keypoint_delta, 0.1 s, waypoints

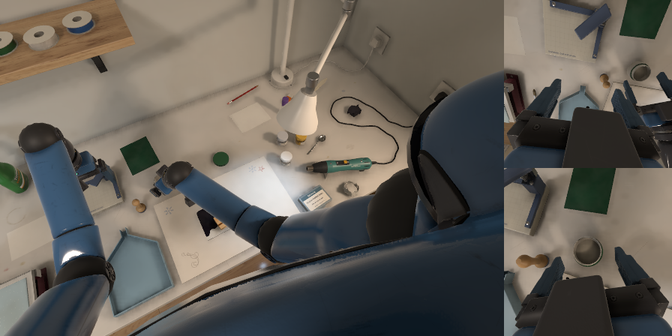R -294 826 419, -46 82 34, 59 0 81, 94. L -453 703 342, 0 100 0, 89 0 47, 94. Camera 879, 0 87 49, 100 0 0

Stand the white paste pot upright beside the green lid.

R490520510 L501501500
